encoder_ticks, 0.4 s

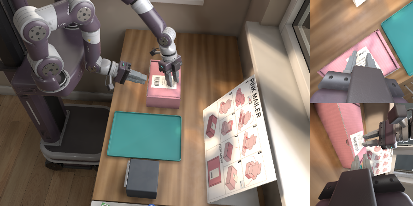R joints -36 1 74 110 37 -73 -88, 414 -89 852, 94 -2 -35, 35 0 94, 13. L joints -26 47 10 75 10 32 -28, 548 -72 831, 20 -21 -96, -72 -70 0, 30. Torso joints 612. Base. Camera 472 -904 1766, 0 60 -80, 100 5 4
1639,2055,2888,3298,2464,1216,1051,13,1752,2578,2167,2903,2165,2415,1731,30,612,0,0,2048

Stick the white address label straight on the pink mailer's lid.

1980,1995,2800,3450,2133,1230,1025,30,1734,2488,2235,2966,2169,2372,1741,30,613,0,0,2048
